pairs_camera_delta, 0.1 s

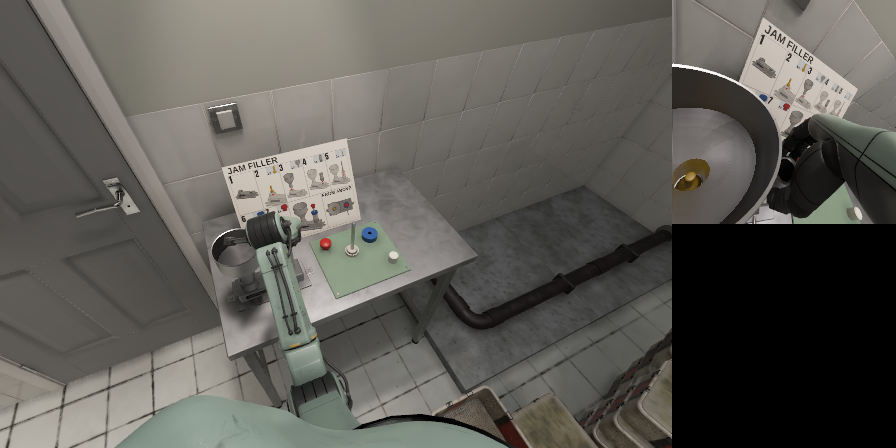R -149 79 886, 0 68 74, 10 -73 67, 47, tips 19 22 149, 30 89 150, 8 89 150, -13 52 68. Base. Head 45 48. Camera 853, 0 -67 -74

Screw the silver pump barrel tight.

position x=+0 y=+0 z=+1 rotation rx=+0.5 ry=-12.8 rz=-13.4 grip=+2 thumb thumb_x=+0 thumb_y=+0 thumb_z=+0 index index_x=+0 index_y=+1 index_z=+0 middle middle_x=+0 middle_y=+1 middle_z=+0 ring ring_x=+0 ring_y=-1 ring_z=+6 | base forward=+0 left=+0 turn_left=+0.0 | head pan=-0.1 tilt=+0.0
